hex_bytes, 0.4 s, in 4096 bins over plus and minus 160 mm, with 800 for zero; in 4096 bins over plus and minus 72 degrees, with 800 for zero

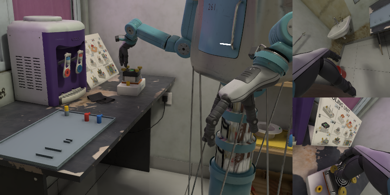R -110 299 1501, 0 100 0, -37 0 93, 21, tips 15 29 125, 24 65 126, 6 64 125. L 177 241 531, 0 100 0, 90 0 43, 96, tips 15 12 123, 21 -106 124, 4 -106 125. Base. Camera 1163, 1 31 95, 100 -2 0

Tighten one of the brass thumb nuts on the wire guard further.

800800800800800800AD57F97D280180082D8017FF8327FC800800800800800800000800800800800800800800800800800800800
